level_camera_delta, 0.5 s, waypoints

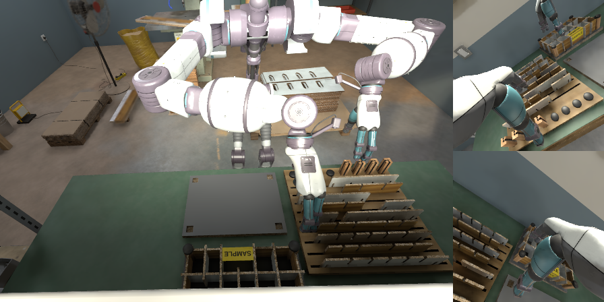R 182 547 331, 0 100 0, 1 0 -100, 119, tips 21 -14 152, 30 130 154, 6 130 155. L 425 569 584, -3 100 0, 6 0 100, 119, tips 21 14 152, 30 -130 154, 6 -130 154. Base. Camera 772, -4 71 70, 100 6 0

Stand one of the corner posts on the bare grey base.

R500500500 L515507500500494497500 B500500500
